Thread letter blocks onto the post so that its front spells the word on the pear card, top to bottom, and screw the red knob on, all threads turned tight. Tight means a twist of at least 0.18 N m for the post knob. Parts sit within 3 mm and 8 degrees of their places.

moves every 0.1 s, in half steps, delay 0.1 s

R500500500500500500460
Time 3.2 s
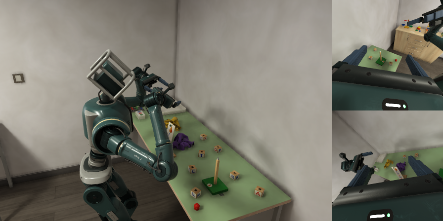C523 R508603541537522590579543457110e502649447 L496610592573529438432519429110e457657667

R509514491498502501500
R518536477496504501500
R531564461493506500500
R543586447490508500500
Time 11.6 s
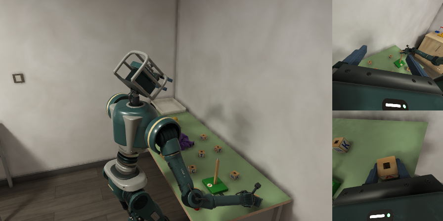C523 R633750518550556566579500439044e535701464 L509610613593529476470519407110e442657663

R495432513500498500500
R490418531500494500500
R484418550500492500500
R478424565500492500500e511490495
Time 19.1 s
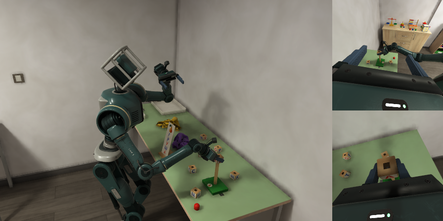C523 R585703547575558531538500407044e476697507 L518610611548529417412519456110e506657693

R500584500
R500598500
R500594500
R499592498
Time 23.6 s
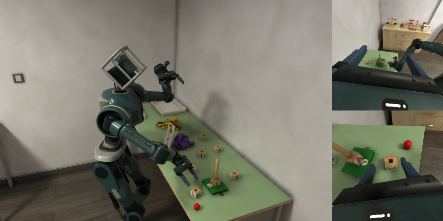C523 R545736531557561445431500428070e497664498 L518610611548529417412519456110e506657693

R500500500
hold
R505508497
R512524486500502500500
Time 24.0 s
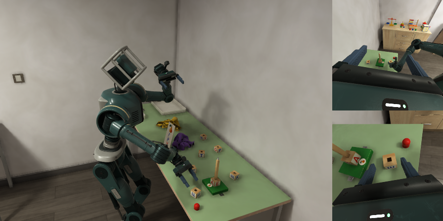C523 R545736531557561445430500429070e497664499 L518610611548529417412519456110e506657693

R520540476
R524550468501502502500
R522548469
R518534477
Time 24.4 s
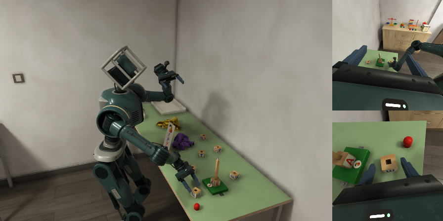C523 R549744527555562444429500430070e496668499 L518610611548529417412519456110e506657693

R511520487500500500469
R505510494
R500506497
hold
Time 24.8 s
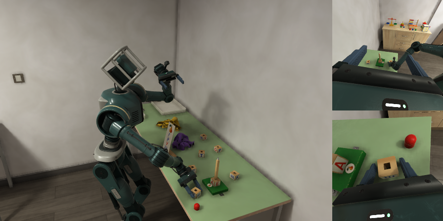C523 R552749523555562444429500430060e495670500 L518610611548529417412519456110e506657693

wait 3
R500500500500500500494
hold
hold
R501474502
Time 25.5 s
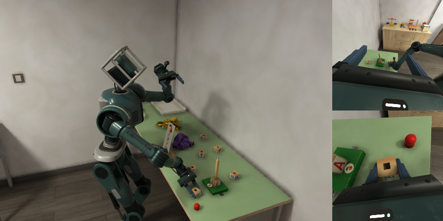C523 R552750523555562444429500430044e495670500 L518610611548529417412519456110e506657693

R502446503e506466484
R507422503500498500500e508450477
R509412506500496500500e507444475
R513408511500494500500
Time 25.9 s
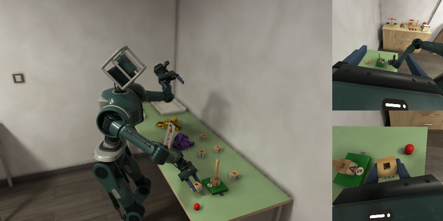C523 R552737524556562445430500429044e496664497 L518610611548529417412519456110e506657693

R518406514500492500500
R523400518500488500500
R528392522500486500500
R529388524500486500500e503432490
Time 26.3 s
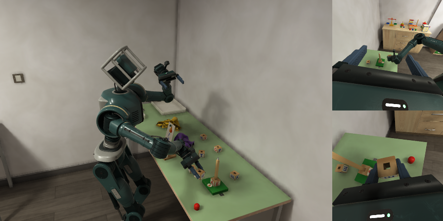C523 R556716527560562450435500424044e497652492 L518610611548529417412519456110e506657693

R530384525500484500500
R531382527500480500500
R530382525500480500500
R531380527500478500500
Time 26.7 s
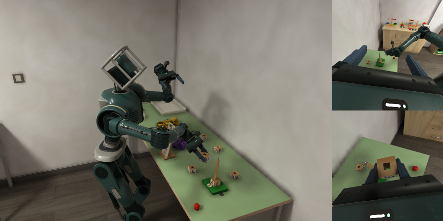C523 R563690533566562458446500416044e497638490 L518610611548529417412519456110e506657693

R533380528500474500500e487440492
R533382528500466500500e481442487
R533390528499460498500e476450483
R526424526500450497500e469472470
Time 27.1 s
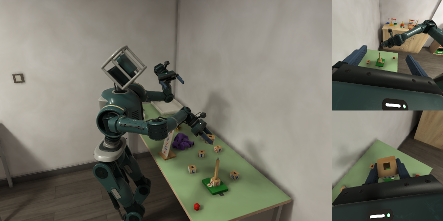C523 R570664539573563474466500406044e494625488 L518610611548529417412519456110e506657693

R514470520502444499500
R500532507500444500500
R488588497500448500500
R480616490500456500500
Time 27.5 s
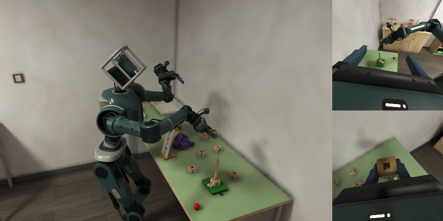C523 R572660543578562501501500400044e486624480 L518610611548529417412519456110e506657694

R476618487500464500500e459552460
R474614487500472500500e466548470
R476602487500478500500e470546479
R482584488500484500500e481536487
